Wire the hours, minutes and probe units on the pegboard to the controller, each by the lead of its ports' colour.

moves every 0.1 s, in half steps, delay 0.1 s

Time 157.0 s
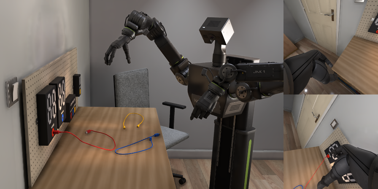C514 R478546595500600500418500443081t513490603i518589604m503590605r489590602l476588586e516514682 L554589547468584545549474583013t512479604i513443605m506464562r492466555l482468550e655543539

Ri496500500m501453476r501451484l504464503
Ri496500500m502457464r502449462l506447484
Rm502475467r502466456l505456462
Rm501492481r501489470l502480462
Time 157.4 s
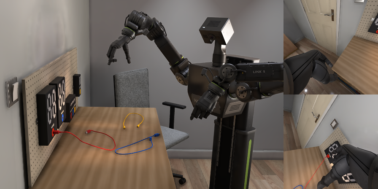C514 R478546595500600500418500443065t513490603i514589604m504544585r490544588l480553589e516514682 L554589547468584545549474583013t512479604i513443605m506464562r492466555l482468550e655543539

Rm500498492l501497479
Rm500500495r500500498l500501493
Rr500500498
R500504502l500500498
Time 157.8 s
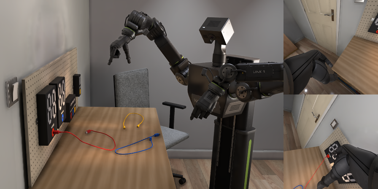C514 R478546595500600500418500443060t513489603i513588604m505536565r491533559l482532552e516514682 L554589547468584545549474583013t512479604i513443605m506464562r492466555l482468550e655543539

R496514500498500496500
R492530496495500492500r500500498l500500499e472524500
R488546493491502485500e458538501
R485564491489502481500e446552503
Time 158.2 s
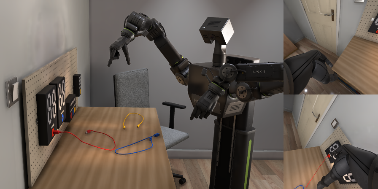C514 R478548595502600500418501443060t513489603i513588604m505537563r491533557l482532550e514516681 L554588547468584545549474583013t512479604i513443605m506464562r492466555l482468550e655543539

R479578491487504477500e438564506
R477590491484508475500e429578510
R472602494480512471500e425596517
R468612502476516468500e426610526
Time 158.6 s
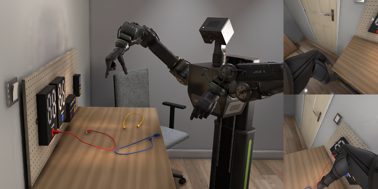C514 R475559592513599494417507445060t513489603i513588604m505537563r491533556l482533550e504526683 L554588547468584545549474583013t512479604i513443605m506464562r492466555l482468550e655543539

R461618512474520466500e432622534
R456624523472526464500e439634544
R450628537472534464500e451644555
R445632555472542464500e466646570
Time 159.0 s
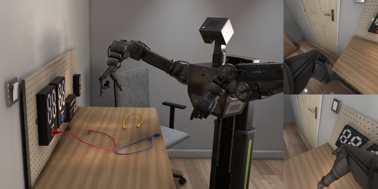C514 R469581592532592476414517453060t513489603i513588604m505537563r491533556l482533550e492546688 L554589547468584545549474583013t512479604i513443605m506464562r492466555l482468550e655543539

R437634574474548468500e483648583
R434636596476554472500e500640592 Le496496500
R431634618479558477500e518630599
R431630638485562481500e535610608
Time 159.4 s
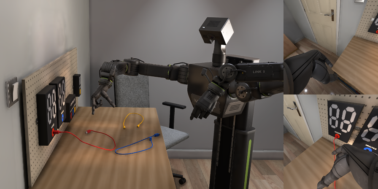C514 R458604602539579452408529474060t513489603i513588604m505537563r491533556l482533550e487571702 L554588548468584545549474583013t512479604i513443605m506464562r492466555l482468550e655543539

R434622656489564487500e547588609
R441608673494564496500e559566612
R451592681500560502500e565540610
R461572684505556508500e568518602
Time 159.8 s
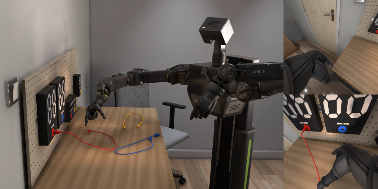C514 R446625627523571433407537506060t513489603i513588604m505537563r491533556l482533550e495588721 L554588548468584545549474583013t512479604i513443605m506464562r492466555l482468550e655543539

R469552676511550513500e564494592
R476530665513542517500e561480580
R483512647517534519500e552466565
R488496626517526521500e543450553
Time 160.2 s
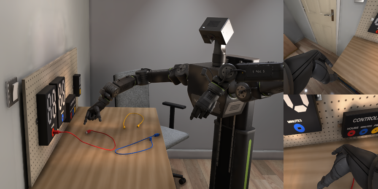C514 R439635655500574432411531533060t513489603i513588604m505537563r491533556l482533550e506588739 L554588548468584545549474583013t512479604i513443605m506464562r492466555l482468550e655543539

R492486602517520521500e534444538
R495478578517512521500
R498476558515508519500
R502474540513502517500e511454511 Le500498500
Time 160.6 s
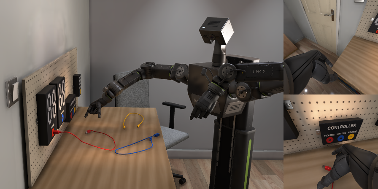C514 R435634678479579442415514550060t513489603i513588604m505537563r491533556l482533550e513579747 L554588548468584545549474583013t512479604i513443605m506464562r492466555l482468550e655543540

R502478526511500513500e506458504 Le502498500
R503480514509498511500e502466500
R502486506507498508500e500474498
R502488502e498482498
